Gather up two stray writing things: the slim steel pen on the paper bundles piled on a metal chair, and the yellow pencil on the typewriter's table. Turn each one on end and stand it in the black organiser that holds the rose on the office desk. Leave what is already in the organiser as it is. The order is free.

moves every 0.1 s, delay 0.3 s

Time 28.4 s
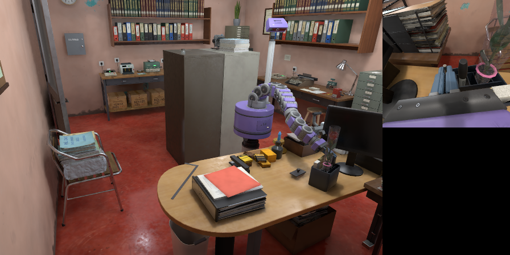C522 R713684588559542431424500435007e672633687

hold
R498496503
R496493506
R491487512e498490508
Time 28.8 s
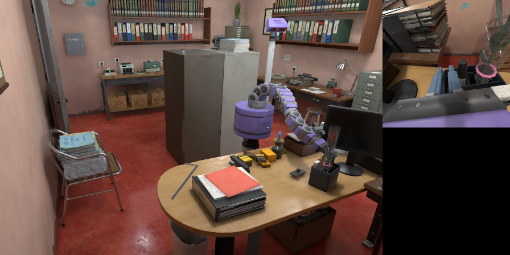C522 R713684588559542431424500435015e671633687

R485482519e492479512
R482478525499498503500
R484475528498494506500
R489481528498490509513e477467508
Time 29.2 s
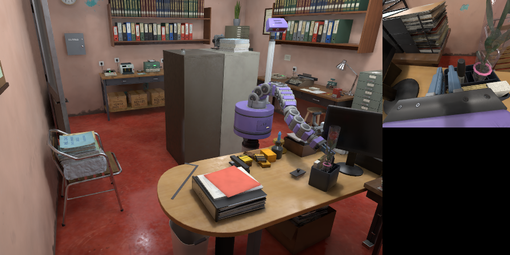C522 R710681592559542431424500435015e671630689

R493486525497488512500e474466503
R496488523495487513500e476469499
R496487522495486514500
R495489522496486514500
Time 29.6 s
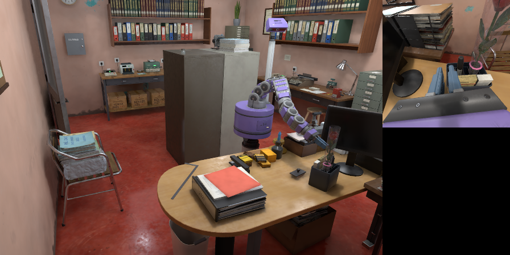C522 R704672603561545435431490428020e662615696

R495489522496486514500
R496489523496486513500
R496488523495486513500
R495490523496486513500
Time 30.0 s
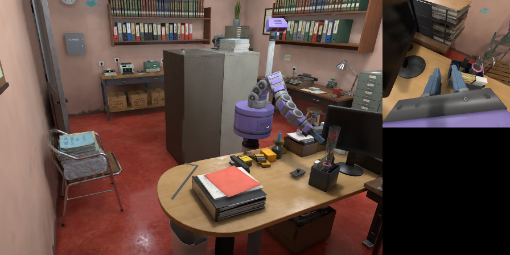C522 R703668612563553444450472418028e653603697

R495489522496486514500
R495489522495487514500
R496490523495486514500
R495489522496486513500
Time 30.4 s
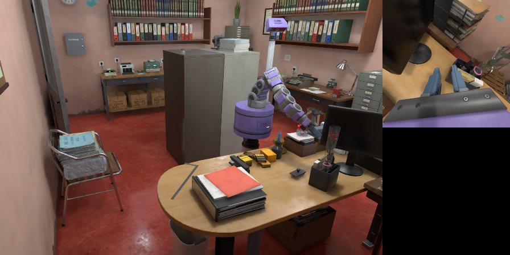C522 R702663622563561452474458413028e647592700

R494489521496487513500
R495490522496487514500
R495489522495487514500
R494488521495487514500
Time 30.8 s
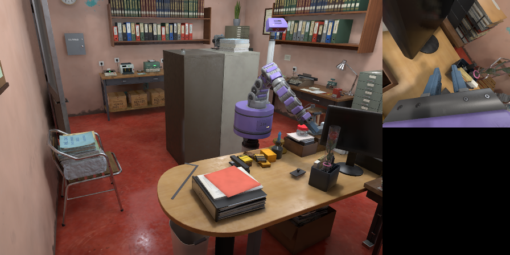C522 R699659632559570460503448414028e644579704

R494489522496487513500
R495490522496486513500
R495489522495486514500
R494488522495487514500
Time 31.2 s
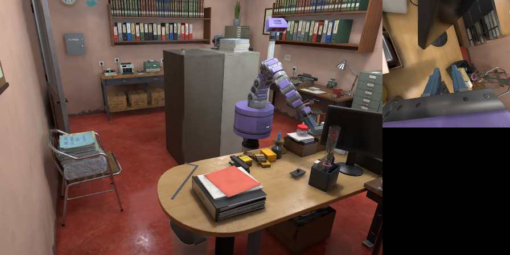C522 R697655640552577464527445421028e646572708

R494489522495487514500
R494489521496487513500
R495488521496486513500
R494489521495487514500
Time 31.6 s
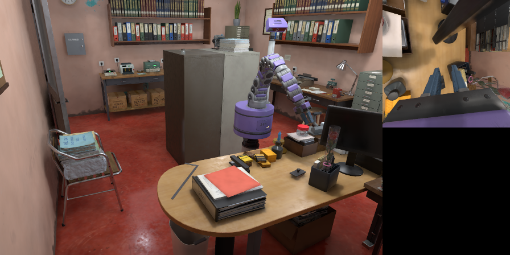C522 R695651649543584467552447433028e649563714

R494489521495487514500
R494488522495487514500
R494489521496487513500
R494489521496487513500
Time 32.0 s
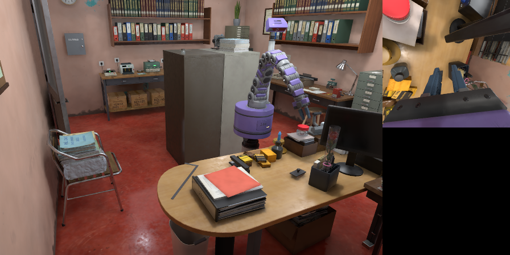C522 R693646658533589468573455449028e654555722

R494488521496487514500
R494487521495487514500
R494488521495487513500
R494489521496487513500
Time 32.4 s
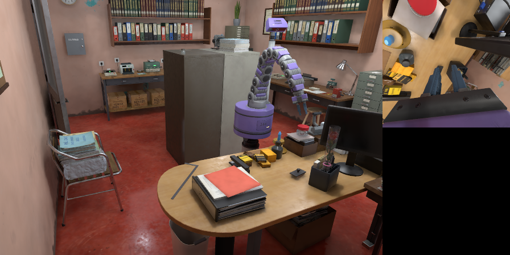C522 R690642667522592466589467468028e659549732

R494487520496487514500
R494488519496488513500
R495490517496489511500
R496491513497491509500
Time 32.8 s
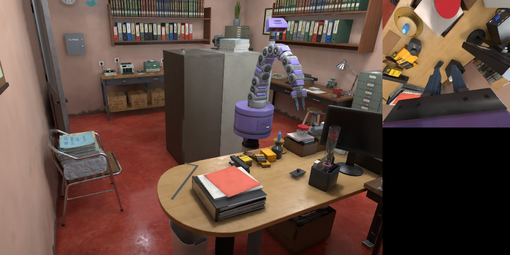C522 R688637675511592462598483489028e664543744

R497494509498495506500
R498497505499497503500
hold
hold
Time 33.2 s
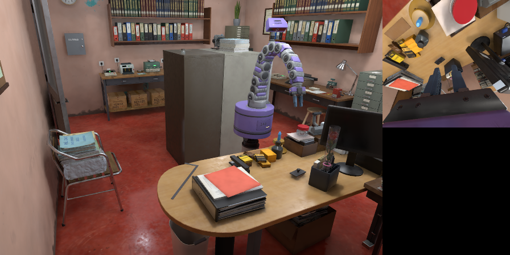C522 R686633681503591458600498504028e668540754

hold
hold
hold
hold
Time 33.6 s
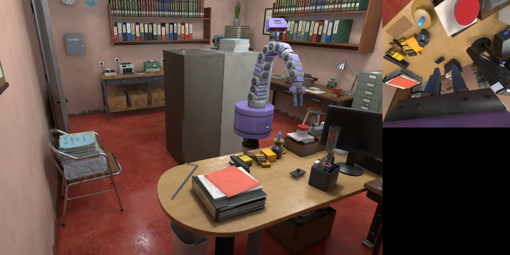C522 R686633682503591458600500506028e669540755

hold
B500502501
B498508504
B496517508
B494526512
R505499503500500501500 B492535516
B490542520
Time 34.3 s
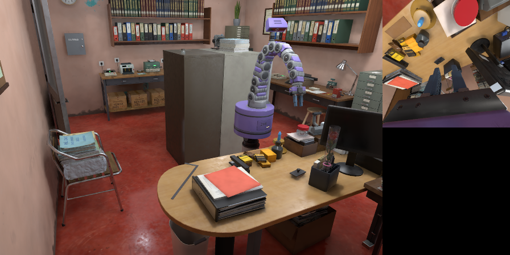C522 R687633683503591458600499507028e670540756

B489549523
B487554526
B485559529
B484562530
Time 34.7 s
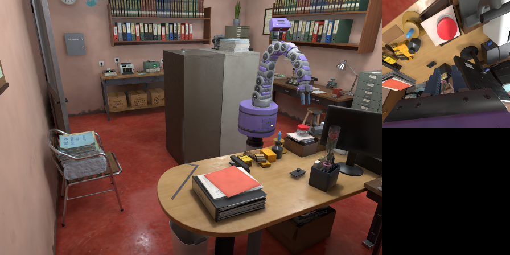C522 R708633696505591458599500512028e686540767

B484565531
B484567532
B483567533
B483566532
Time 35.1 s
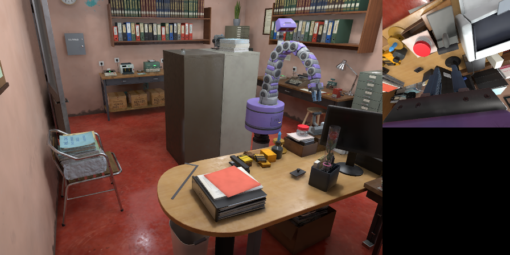C522 R743633723509591459598500522028e715540793

B484564531
B485562530
B486557527
B487552525
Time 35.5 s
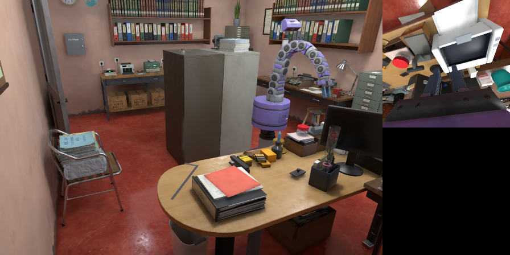C522 R770633748512591460595500530028e733540812

B489545522
B491538518
B493530514
B495522511
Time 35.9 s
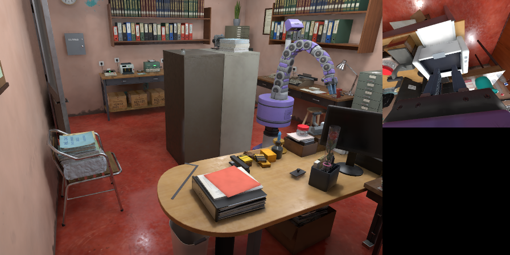C522 R794633774515591461593500538028e753540835

B497513507
hold
B503502504
B508505510
